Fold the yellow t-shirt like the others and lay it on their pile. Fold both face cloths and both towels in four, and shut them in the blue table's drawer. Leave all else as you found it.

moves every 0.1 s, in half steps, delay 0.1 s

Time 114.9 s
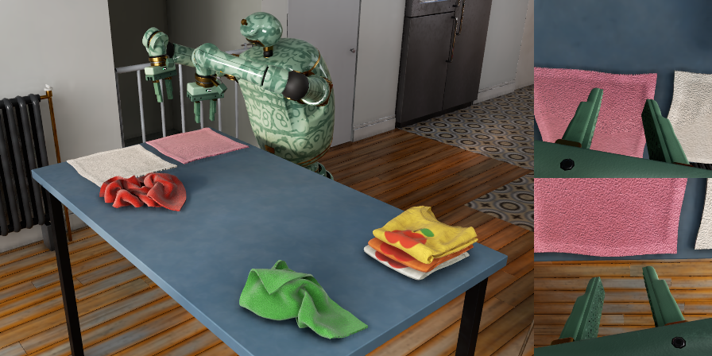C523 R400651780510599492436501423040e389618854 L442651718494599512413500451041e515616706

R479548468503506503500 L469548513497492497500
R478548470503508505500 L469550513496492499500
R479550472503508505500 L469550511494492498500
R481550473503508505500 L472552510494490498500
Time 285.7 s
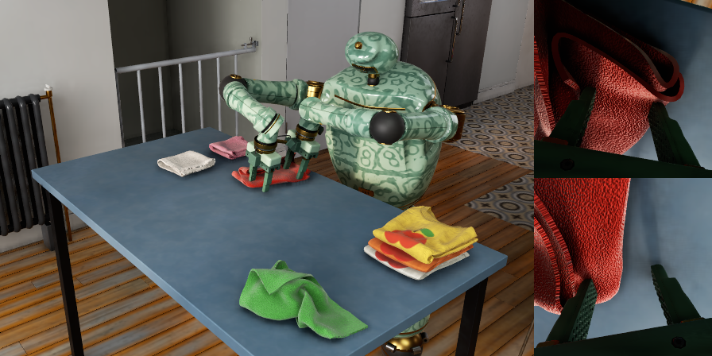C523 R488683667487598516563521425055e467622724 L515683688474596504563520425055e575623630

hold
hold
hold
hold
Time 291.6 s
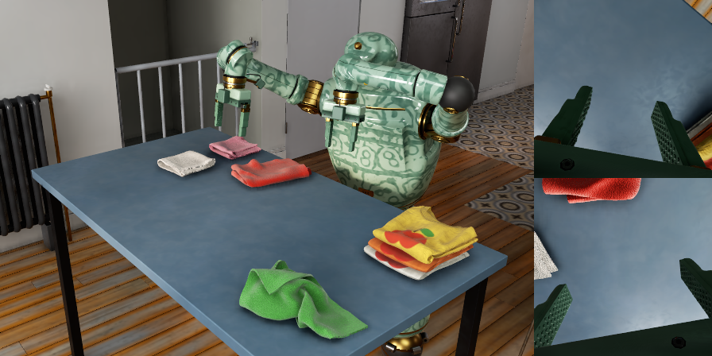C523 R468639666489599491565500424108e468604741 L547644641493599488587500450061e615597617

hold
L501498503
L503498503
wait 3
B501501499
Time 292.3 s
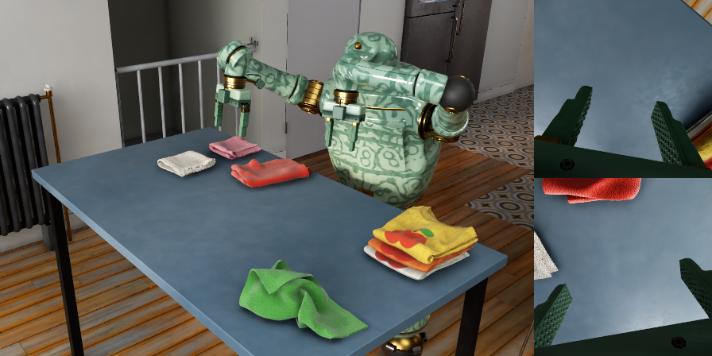C523 R468639666489599491565500424108e468604741 L547644641493599488587500450061e615597617

B502505498
B505510495
B507516493
B510521490
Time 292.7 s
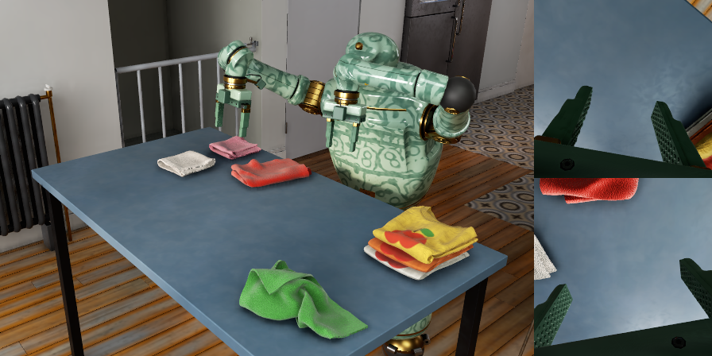C523 R469639665489599491564500423108e469604740 L547644639493599488586500449061e615597615

B512526488
B514530486
B516533484
B518536482
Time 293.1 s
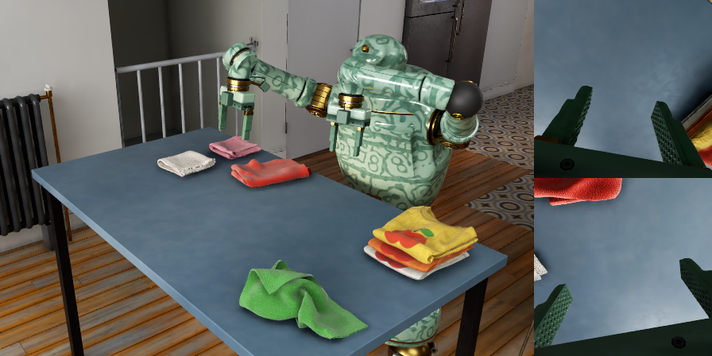C523 R472639659489599491561500421108e474604734 L549644630493599488584500446061e616597604

B519538481
B519540481
B519540481
B519540481
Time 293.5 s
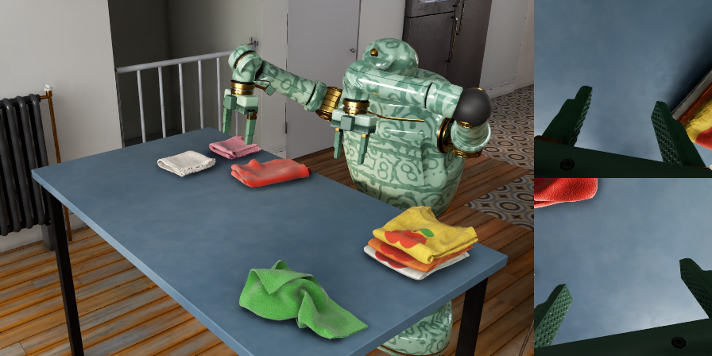C523 R475639649488599492556500417108e483604723 L551644615492599489580500441061e616597583

B519539482
B518538482
B517535483
B516532484
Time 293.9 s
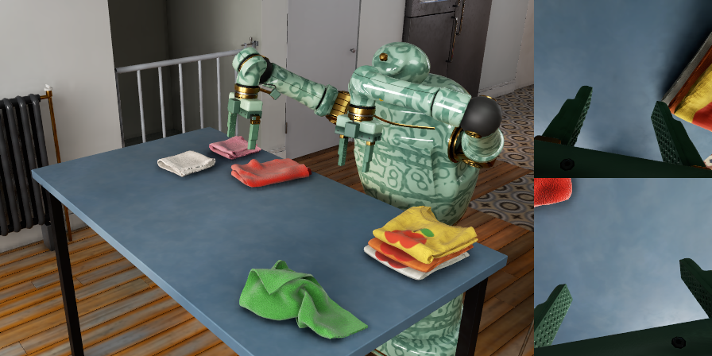C523 R478639639488599493551500414108e489604713 L551644601491599490577500436061e615597566

B514529486
B511525489
B509520491
B507514493
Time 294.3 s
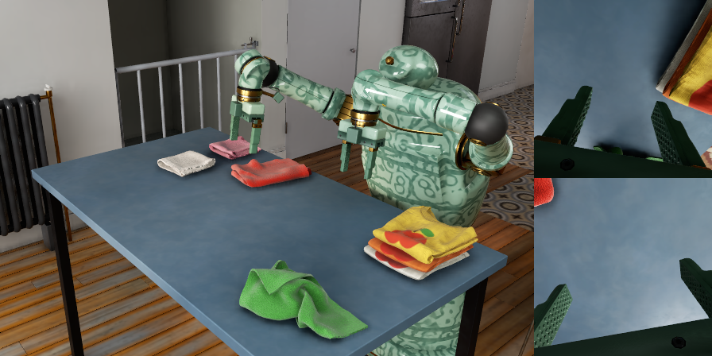C523 R480639633488599493548500412108e494604707 L552644593491599490575500434061e614597555

B504509495
hold
hold
hold
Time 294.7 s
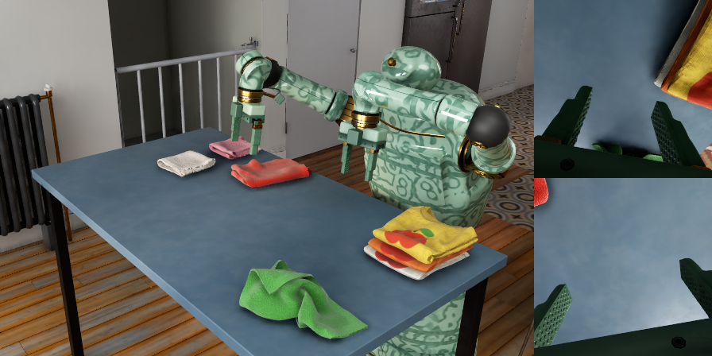C523 R480639632488599493547500412108e495604705 L551644591491599490574500433061e613597553

hold
hold
hold
hold
L500492485500496500482
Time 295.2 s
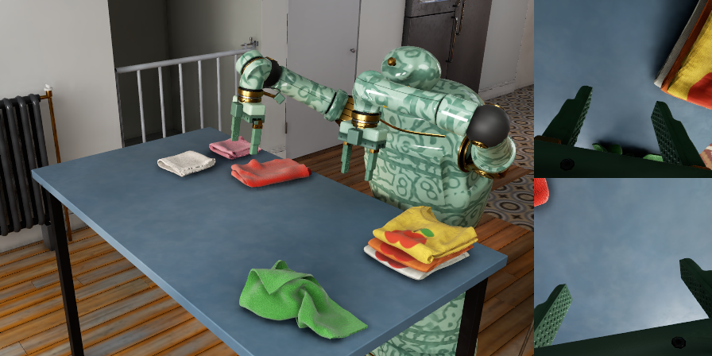C523 R480639632488599493547500412108e495604705 L551644591491599490574500433061e613597553

L502486467497492501500
L503482446497488503500
L502482429497484503500
L500484422495482503500
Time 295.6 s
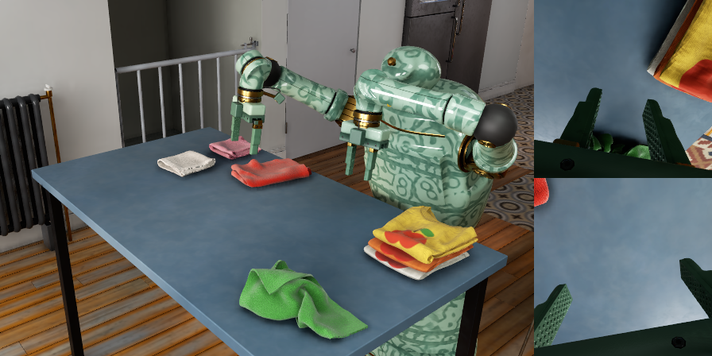C523 R480639632488599493547500412108e495604705 L551641580490599488580500440043e619597551

L498488422496482501500
L496490421495482503500
L496494421495482503500
L496496421495484503500
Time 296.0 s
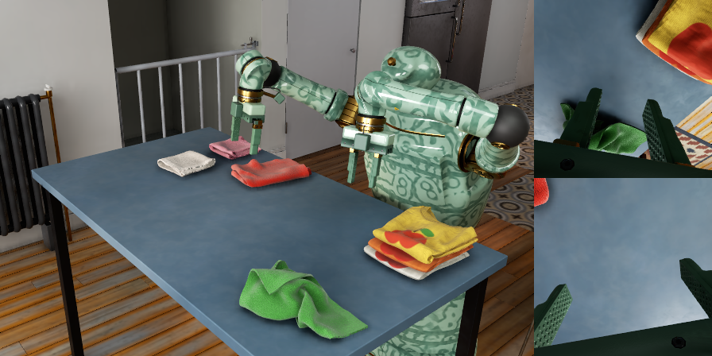C523 R480639632488599493547500412108e495604705 L551639563491598484587500451043e623597550

L494498420495484503500
L492502420495484503500
L492508422492486504500
L491516424491488503500
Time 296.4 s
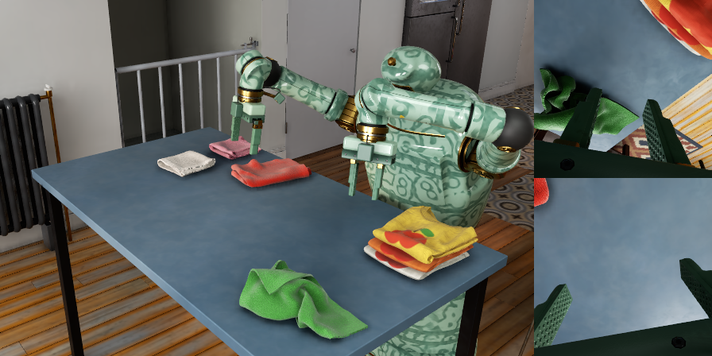C523 R480639632488599493547500412108e495604705 L549640546491597479592500461043e624598548

L490524425491488503500
L489530429491488503500
L489536431491488503500
L490538434493488502500
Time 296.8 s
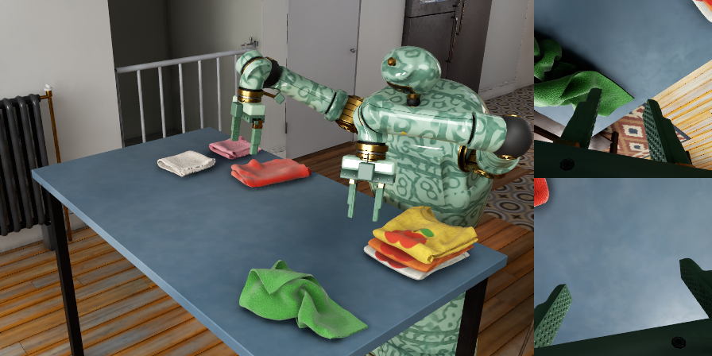C523 R480639632488599493547500412108e495604705 L547645532492596473595499468043e623601547

L489542436493490502500
L489544437492492504500
L488546439492490504500
L488546439493490502500
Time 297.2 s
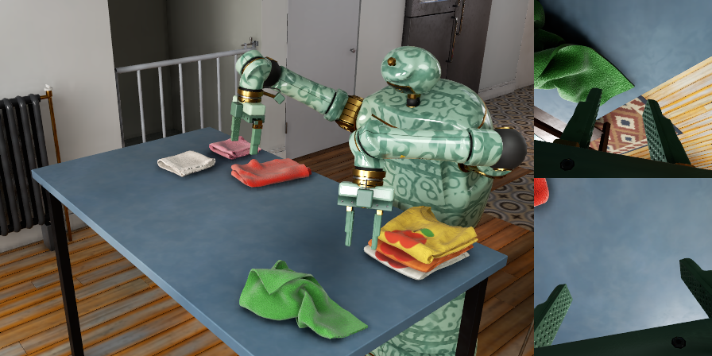C523 R480639632488599493547500412108e495604705 L544656516493594467597500477043e620609544

L487546441493492502500
L490538453495494503500
L493526468495494503500
L497512484
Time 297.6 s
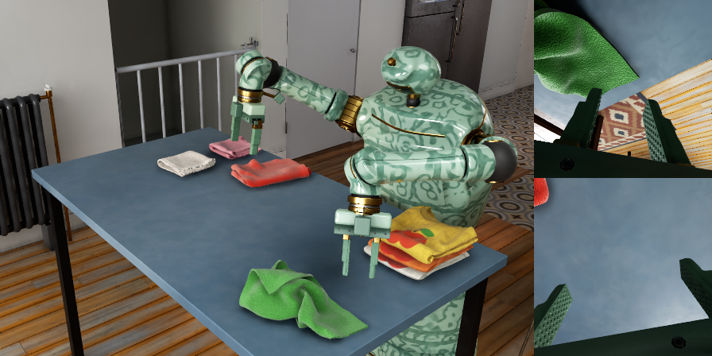C523 R480639632488599493547500412108e495604705 L542664505494593464598500483043e616615544

hold
hold
hold
L497506497500500500503
L494514494500498500500
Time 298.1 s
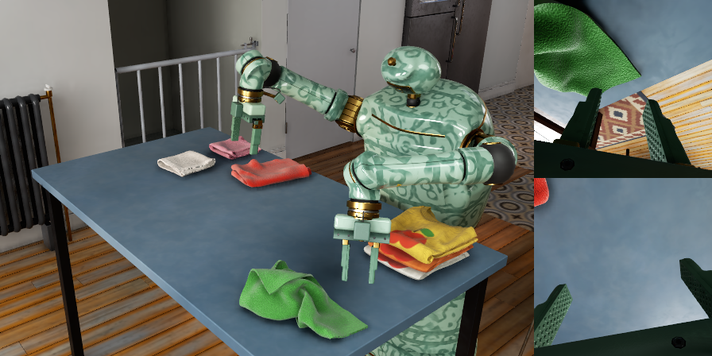C523 R480639632488599493547500412108e495604705 L542665505494593463599500483043e615615544

L489524488500496500500
L487530483500496500500
L487534483500494500500
L487536483500494500500
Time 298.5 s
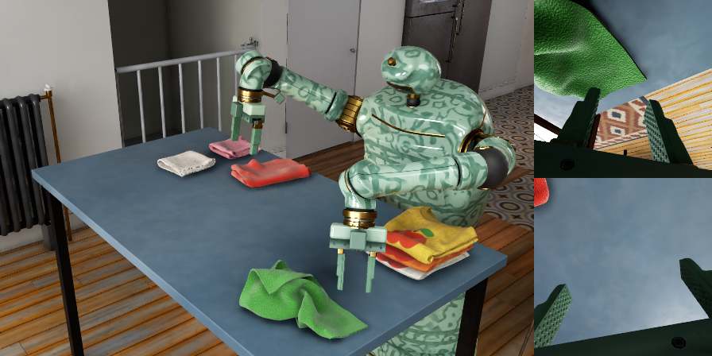C523 R480639632488599493547500412108e495604705 L539671501495593463599500486046e610620545

L488538484499494502500
L492538485499496502500
L494538487
L495538490
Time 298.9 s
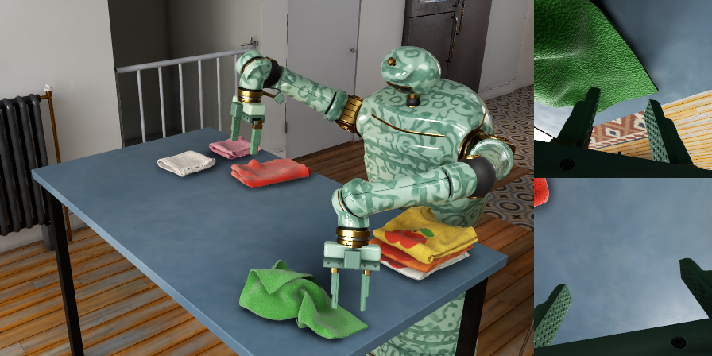C523 R480639632488599493547500412108e495604705 L537680498496593463599500489046e606625545

L499532491
L500522494
L501510498
L502508501
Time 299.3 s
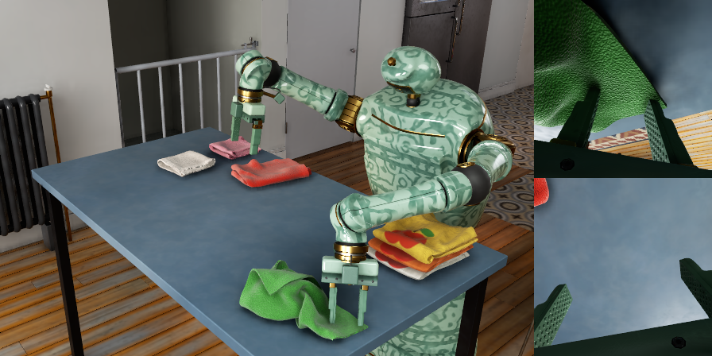C523 R480639633488599493547500412108e495604705 L536685496495593463599501489046e605628545

hold
hold
L498508499501500498490
L496508501501500498490
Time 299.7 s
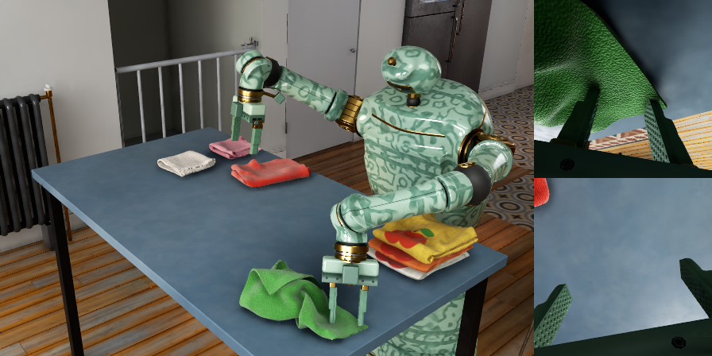C523 R480639633488599493547500412108e495604705 L536685496495593462599501489046e605628545

L496508501501500498490
L500508500501500498497
hold
hold
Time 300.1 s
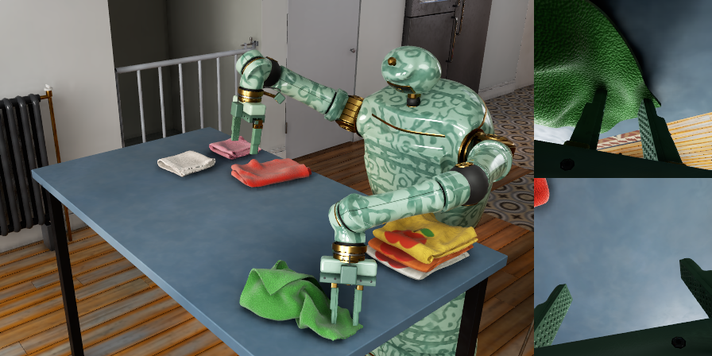C523 R480639633488599493547500412108e495604705 L535685496495593462599501489032e604628546

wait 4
L500508500501500498490
L497508501501500498490
L497508501501500498494
hold
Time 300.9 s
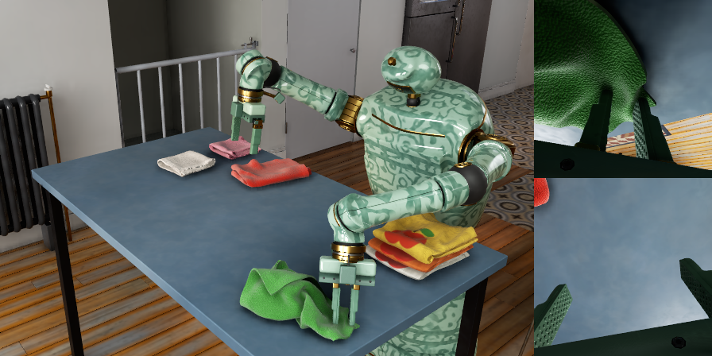C523 R480639633488599493547500412108e495604705 L535685496495593462599501489019e604629546

hold
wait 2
L497508501501500498491
L496508501501500498491
L497508501501500498495
